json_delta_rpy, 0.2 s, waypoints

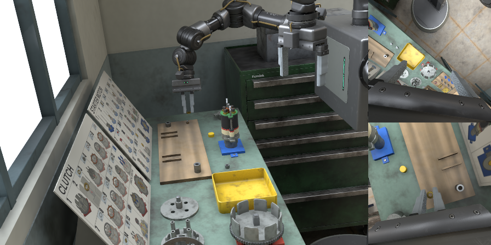R 581 -319 877, 4 37 -93, 100 -10 0, 17. L 320 270 1160, 0 0 -100, -47 88 0, 110. Base. Camera 638 1266 1490, -2 -92 -39, -99 6 -10

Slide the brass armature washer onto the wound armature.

{"right": {"position": {"x": -20.0, "y": 38.5, "z": 41.8}, "rotation": {"roll": 0.0, "pitch": 0.0, "yaw": -15.5}, "grip": 0.00}, "left": {"position": {"x": -0.2, "y": 0.7, "z": 0.4}, "rotation": {"roll": 0.2, "pitch": -0.2, "yaw": -0.1}}, "base": {"forward": 0.1, "left": 0.0, "turn_left": 0.0}}
